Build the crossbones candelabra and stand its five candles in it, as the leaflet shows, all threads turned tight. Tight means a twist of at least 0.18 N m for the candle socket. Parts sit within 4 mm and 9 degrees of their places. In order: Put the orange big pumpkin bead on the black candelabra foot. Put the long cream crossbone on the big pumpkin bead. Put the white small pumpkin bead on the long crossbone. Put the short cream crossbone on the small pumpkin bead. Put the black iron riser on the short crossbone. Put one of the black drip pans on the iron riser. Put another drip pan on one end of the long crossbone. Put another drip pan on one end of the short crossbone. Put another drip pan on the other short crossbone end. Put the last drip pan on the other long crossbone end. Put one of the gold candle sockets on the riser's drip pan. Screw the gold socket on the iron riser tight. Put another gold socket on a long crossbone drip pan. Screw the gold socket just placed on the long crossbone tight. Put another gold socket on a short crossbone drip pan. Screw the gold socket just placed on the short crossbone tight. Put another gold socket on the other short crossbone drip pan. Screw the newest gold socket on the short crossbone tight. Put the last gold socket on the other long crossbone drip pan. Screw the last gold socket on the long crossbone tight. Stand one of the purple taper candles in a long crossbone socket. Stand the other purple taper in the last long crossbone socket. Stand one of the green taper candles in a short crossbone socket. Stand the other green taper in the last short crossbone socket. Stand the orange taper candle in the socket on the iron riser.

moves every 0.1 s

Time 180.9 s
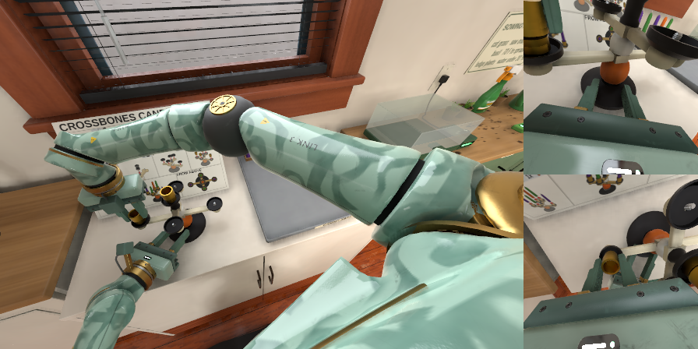C547 R419617319500600500596500528029e489547317 L440637318528530591596500471041e425616196 E463548

R501501501499543500500
R501501501499552500500
R501501501499554500500
R501501501499554500500e502507502
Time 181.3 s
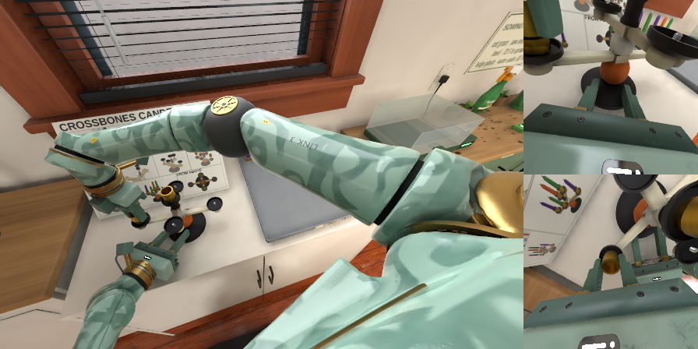C547 R419617319500600500594500467029e490548317 L440637318528530591596500471041e425616196 E463548

R501501501499554500500
R501501501499554500500
R501501501499554500500
R501501501499554500500
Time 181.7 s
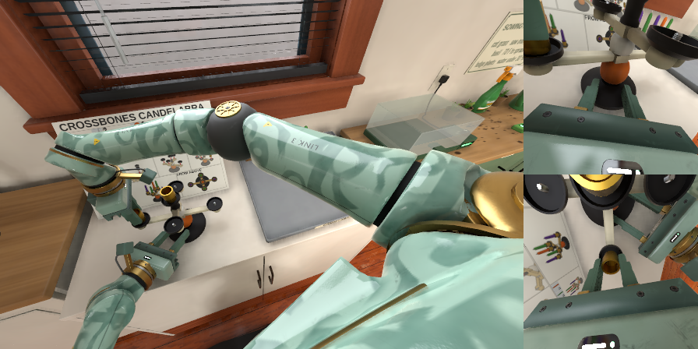C547 R419617319500600500531501405029e490550317 L440637318528530591596500471041e425616196 E463548

R501501501499553499500
R501500501499553499500
R501500501499554500500
R501500501499554500500
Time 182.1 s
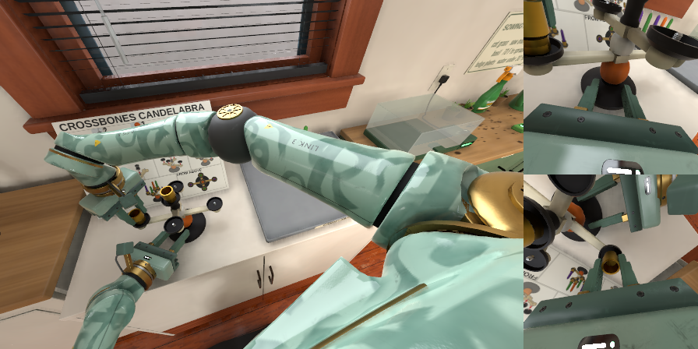C547 R419617319500600501453501412029e491551317 L440637318528530591596500471041e425616196 E463548

R501500501498554500500
R501500501498554500500e500509500
R501500501498554500500
R500500501498554500500
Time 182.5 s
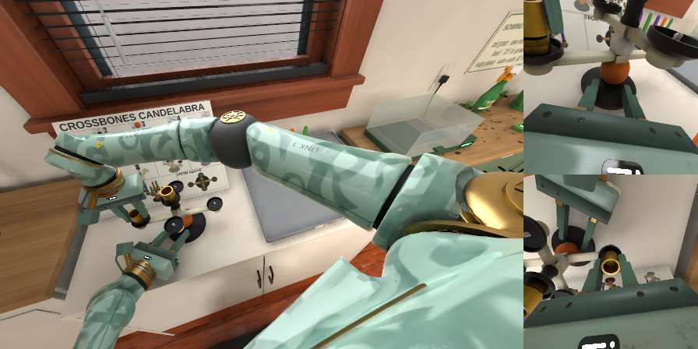C547 R419617318500600501403500474029e491554317 L440637318528530591596500471041e425616196 E463548

R500500501499554500500
R500500501499553500500
R500500501499553500500
R500500502499553500500
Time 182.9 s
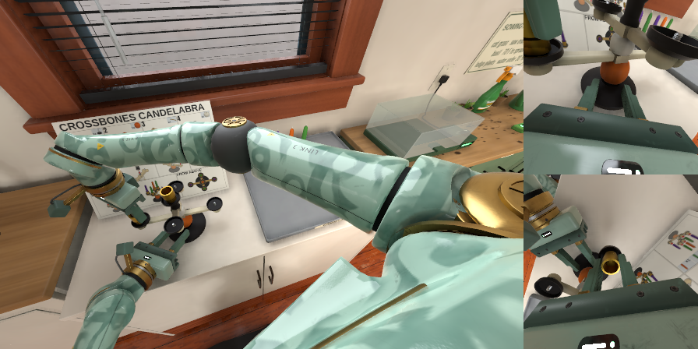C547 R419617318500600500410500543029e491556316 L440637318528530591596500471041e425616196 E463548

R500500502499554500500
R500500502499554500500
R500500502499553500500
R500500502499553500500e501509498
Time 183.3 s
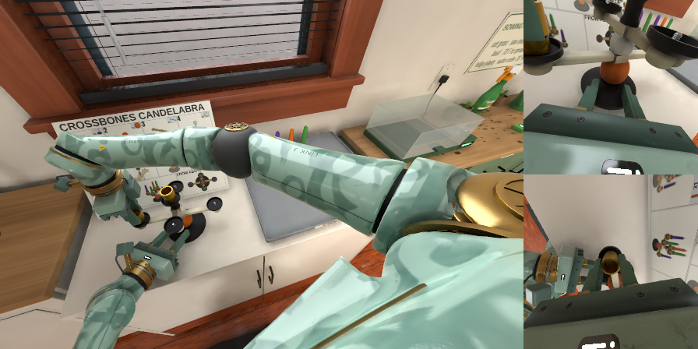C547 R419617318500600500470500595029e491559316 L440637318528530591596500471041e425616196 E463548

R501500502499550500500
R501500502499531500500
R500500502499511500500
hold
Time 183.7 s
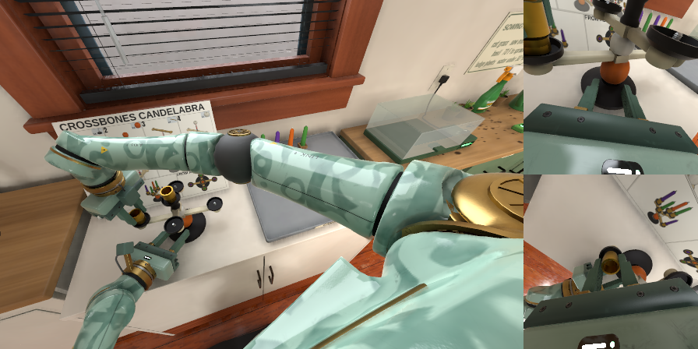C547 R419617318500600500527500596029e491561315 L440637318528530591596500471041e425616196 E463548

hold
R501500502500499500510
hold
hold
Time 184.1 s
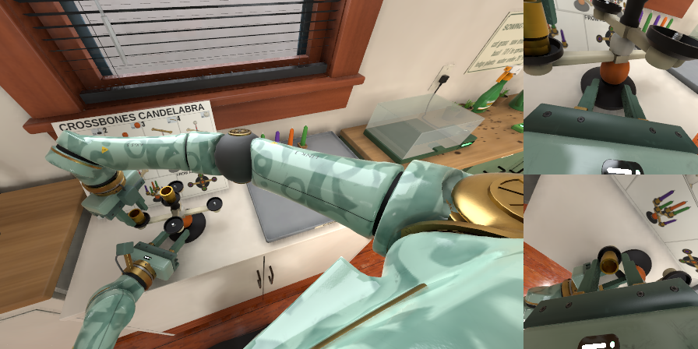C547 R419617319500600500527500596039e491561315 L440637318528530591596500471041e425616196 E463548

R500500500
R500500500500488500500
R500500500500468500500
R500500500500454500500
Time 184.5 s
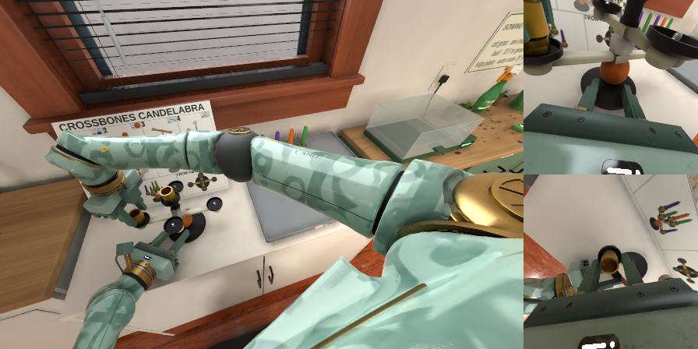C547 R419617319500600500505500600039e491560316 L440637318528530591596500471041e425616196 E463548

R499500501500449500500
R499500501500449500500
R500500500501449500500
R500500500501449500500
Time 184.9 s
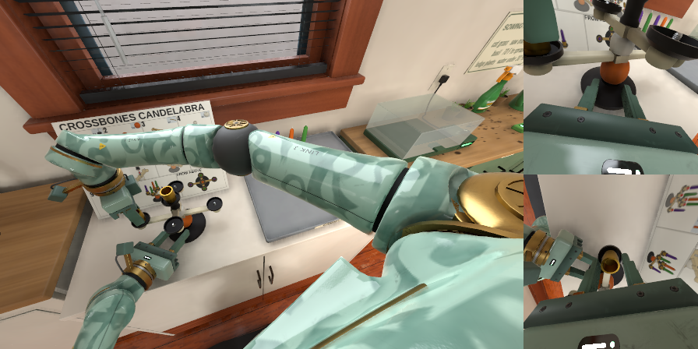C547 R419617319500600500433500575039e491557317 L440637318528530591596500471041e425616196 E463548

R500500501500449500500
R500500501500449500500
R500500501500449501500
R500500500500449501500
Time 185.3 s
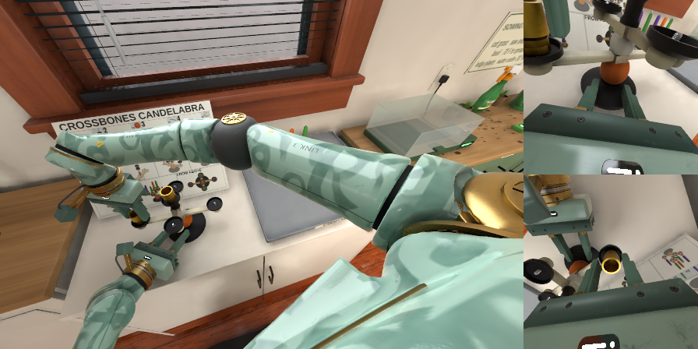C547 R419617319500600500401500516039e491555317 L440637318528530591596500471041e425616196 E463548

R499500501501449500500
R499501500501449500500
R500501500500449500500e500499500
R500500501500449500500
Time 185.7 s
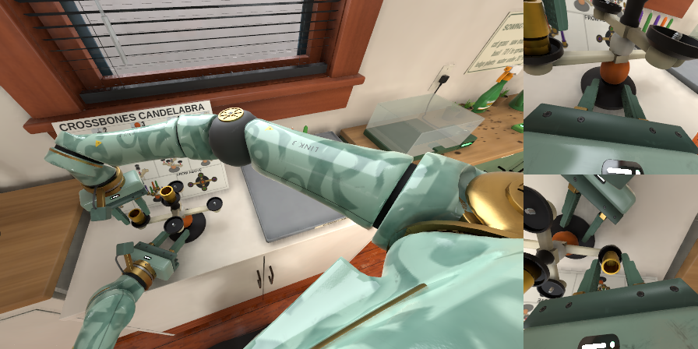C547 R419617319500600500425500434039e490553317 L440637318528530591596500471041e425616196 E463548

R500500501500449501500
R500500501501448501500
R500500501501449500500
R500500500500449500500
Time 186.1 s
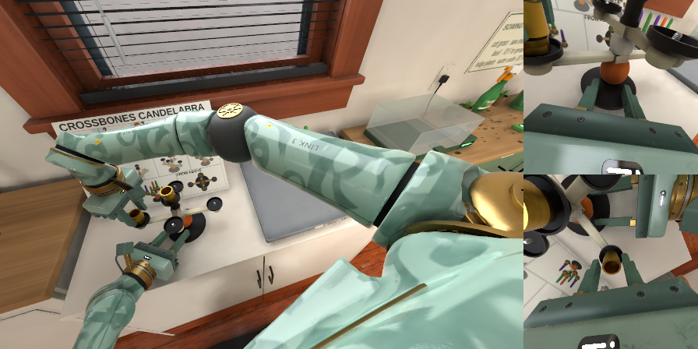C547 R419617319500600500493500400039e490551317 L440637318528530591596500471041e425616196 E463548

R499500500500449500500
R500501501500449500500
R500501501500449501500
R500500501501449501500
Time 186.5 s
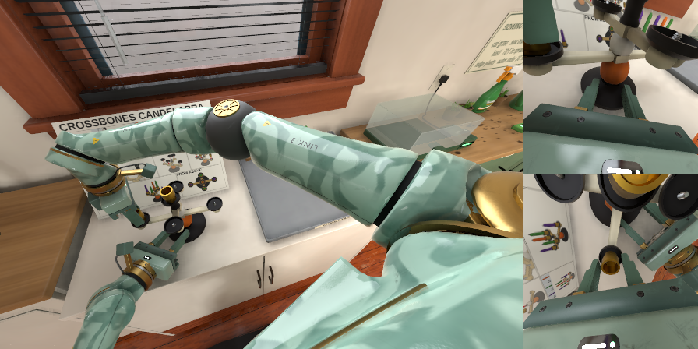C547 R419617319500600500565500424039e490549317 L440637318528530591596500471041e425616196 E463548

R500500501501449500500
R499500500500449500500
R499500500500449500500
R500500501501449500500
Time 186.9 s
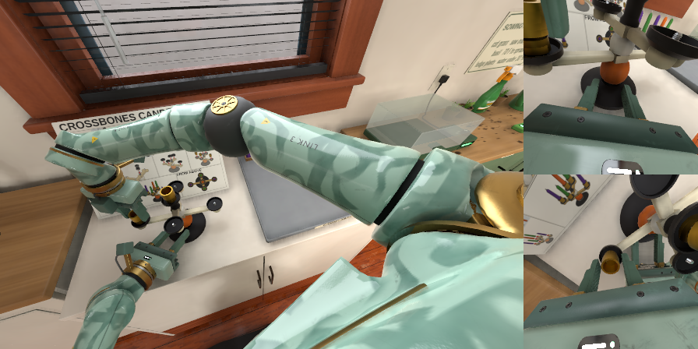C547 R419617319500600500598500482039e490547317 L440637318528530591596500471041e425616196 E463548

R500500501501449500500
R500501500500460500500
R500501500500481500500
hold
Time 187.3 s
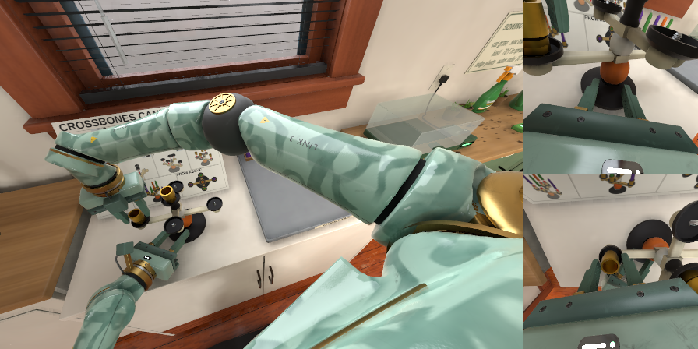C547 R419617319500600500589500545039e489546317 L440637318528530591596500471041e425616196 E463548

hold
hold
R500500501499500500462
R499500500
hold
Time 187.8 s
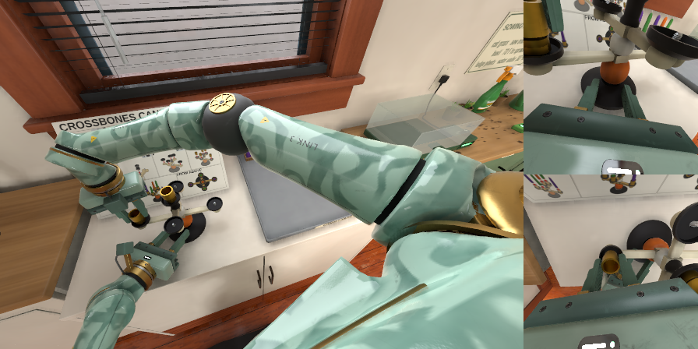C547 R419617319500600500589500546029e489546316 L440637318528530591596500471041e425616196 E463548

hold
R500501501500512500500
R500501501500532500500e501505501
R500501501499546500500
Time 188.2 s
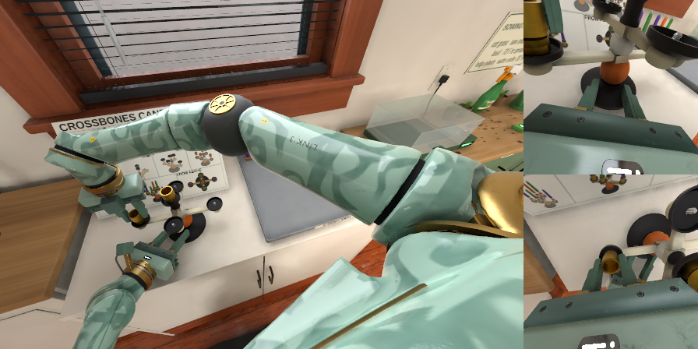C547 R419617319500600500597500525029e489547317 L440637318528530591596500471041e425616196 E463548

R500501501499551500500
R500501501499551500500
R500501501499551500500
R500501501499551500500
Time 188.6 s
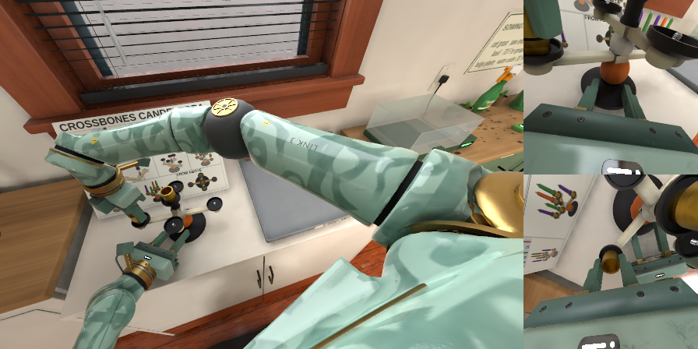C547 R419617319500600500587500450029e490549317 L440637318528530591596500471041e425616196 E463548

R500501501499551500500
R500501501499551500500
R500500501499551500500
R500500501499551499500
